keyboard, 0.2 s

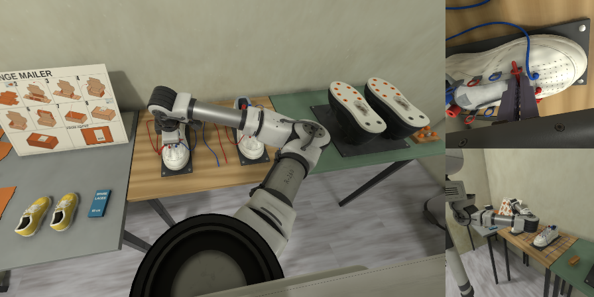R -176 524 428, -12 96 26, 15 27 -95, 4. Base. Head -9 54. Camera 618, 0 80 59, 100 0 0

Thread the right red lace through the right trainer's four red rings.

> d4 w2 e1 l3 x4
